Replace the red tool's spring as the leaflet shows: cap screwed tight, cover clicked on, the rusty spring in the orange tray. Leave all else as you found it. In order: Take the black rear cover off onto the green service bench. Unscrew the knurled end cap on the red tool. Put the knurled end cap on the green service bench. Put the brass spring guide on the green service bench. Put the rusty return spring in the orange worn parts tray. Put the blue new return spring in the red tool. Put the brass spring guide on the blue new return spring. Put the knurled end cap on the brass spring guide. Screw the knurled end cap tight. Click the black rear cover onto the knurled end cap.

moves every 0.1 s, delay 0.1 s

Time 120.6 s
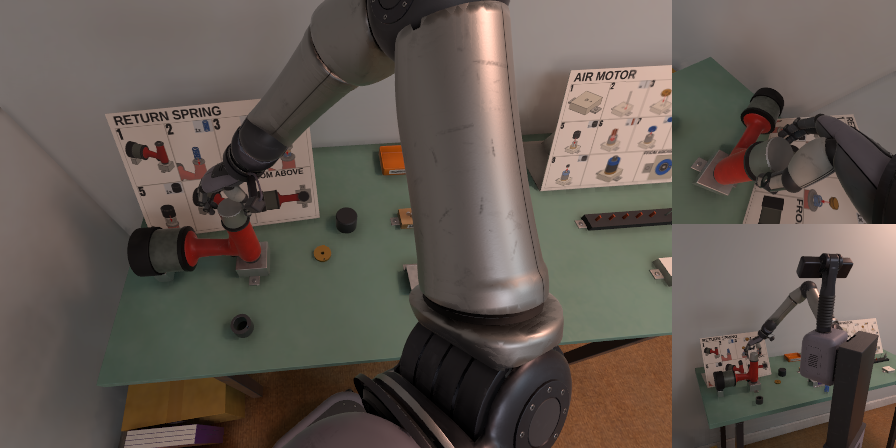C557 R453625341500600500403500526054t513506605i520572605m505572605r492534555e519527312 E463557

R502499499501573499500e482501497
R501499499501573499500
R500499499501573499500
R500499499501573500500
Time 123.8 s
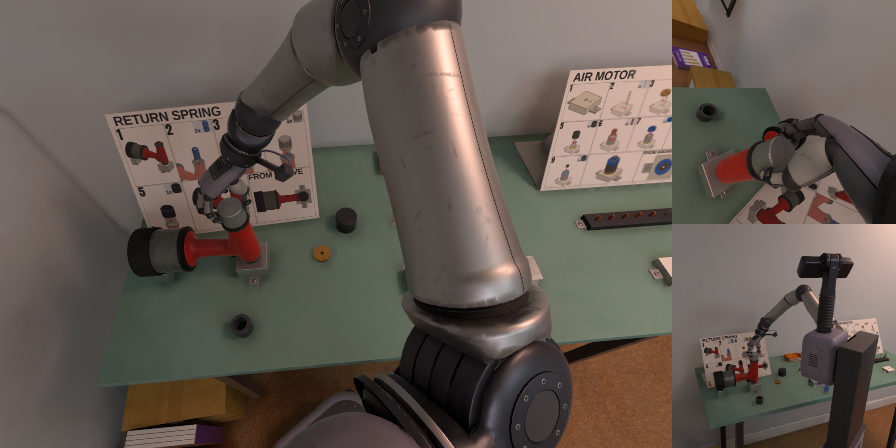C557 R454626340500600500416500446038t514513604i521563605m506565605r492536548e511534316 E463557

R499499502500457500500t500500499i500499500m500499500r500499501
R498499501500471500500t500498500i500501500m500501500
R498499501t499497500i500502500m500502500
R499499501500493500500t499497500i500503500m500503500
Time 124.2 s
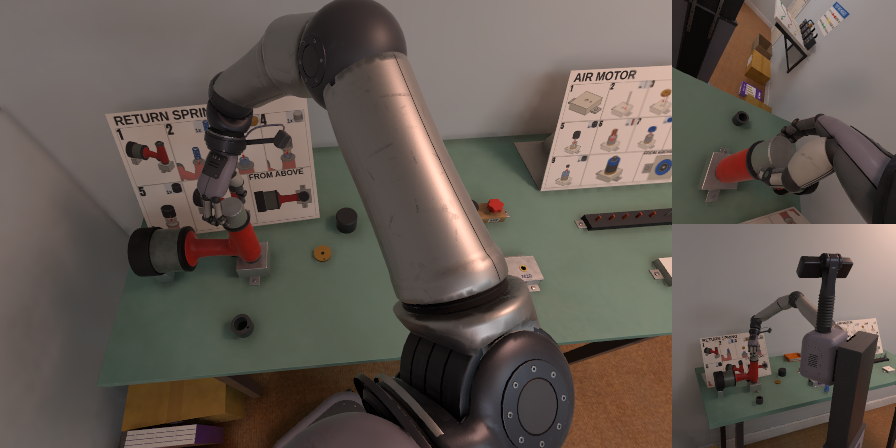C557 R454625340500600500456500410042t515511604i521565605m506566605r492535548e505542319 E463557

Rt499495500i500506500m500506500r500500502
R500499499t499496500i499506500r500499504
Rm499503500r500499505
R500499498500503500500i499501500r500499504
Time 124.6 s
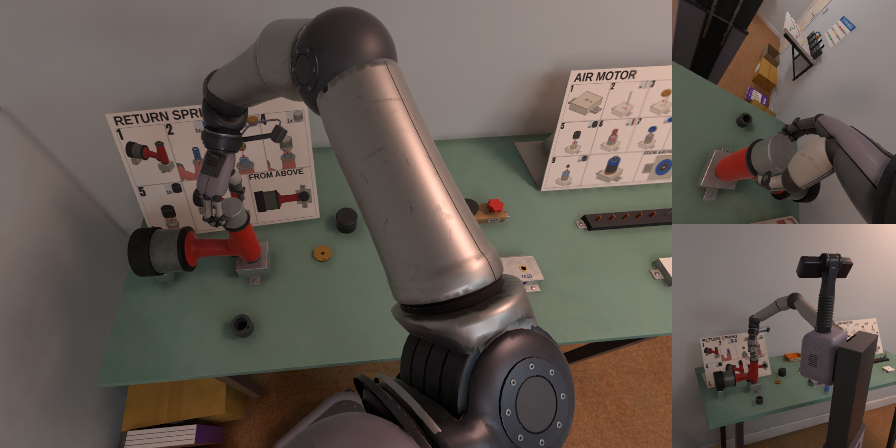C557 R454625341500600500461500408052t514507604i521571605m506571605r492535550e504544319 E463557

R499499499501517500500t499500500
R500499499501535500500r500500502e516480496
R500499499500552500500
R501499499500564500500r500500501
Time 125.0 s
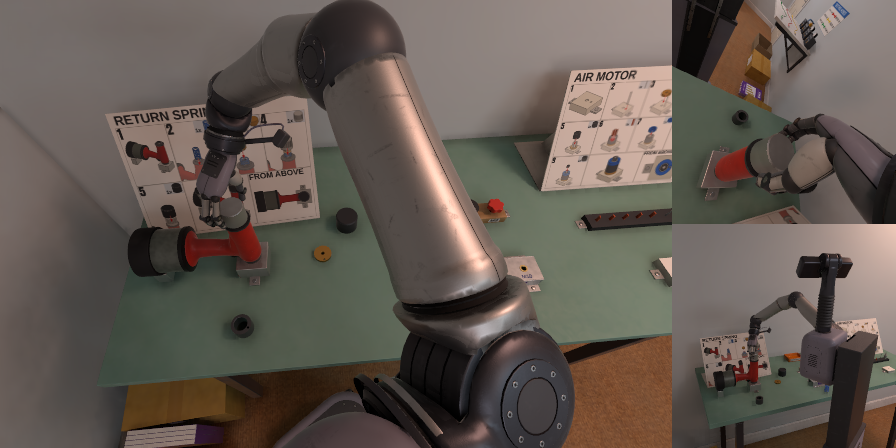C557 R454626341500600500448501415054t513506604i520572605m505572605r492534555e506541318 E463557

R500499498500570500500e528466485
R500498498500572500500
R501499499501573500500
R501499500501573500500
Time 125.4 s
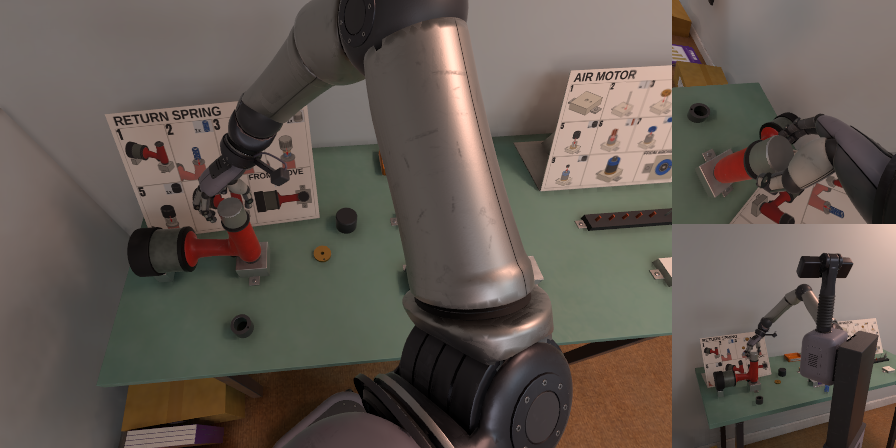C557 R453625341500600500404500474053t512506604i520572605m505572605r492534555e514531314 E463557

R502500499501573500500e521494499
R502500499501573499500
R502499499501573499500e494504502
R502499500501573499500
